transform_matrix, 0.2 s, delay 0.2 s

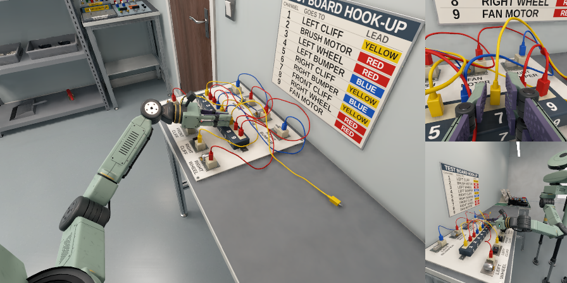R 811 344 71, 83 -50 -23, -52 -86 1, 22. Base. Camera 337 -190 593, 46 59 -66, 77 -64 -4
matrix: 0.203 -0.516 0.832 0.811 -0.114 -0.857 -0.503 0.344 0.972 0.007 -0.233 0.071; gripper: 0.022
base: 0.000 0.000 0.000

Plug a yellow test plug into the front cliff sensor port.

matrix: 0.362 -0.475 0.802 0.772 -0.188 -0.880 -0.436 0.365 0.913 0.007 -0.408 0.137
